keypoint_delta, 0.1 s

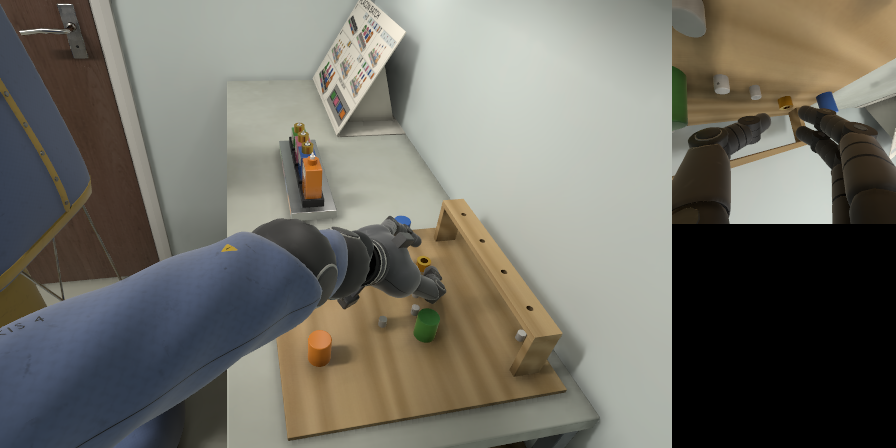R 158 473 513, 54 55 64, -60 -28 75, 34, tips 0 -29 177, 15 28 178, -15 28 178. Base. Camera 531, 3 62 78, 100 -5 0

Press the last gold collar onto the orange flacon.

R500491500491509498498512492t500502499i500498499m500498499
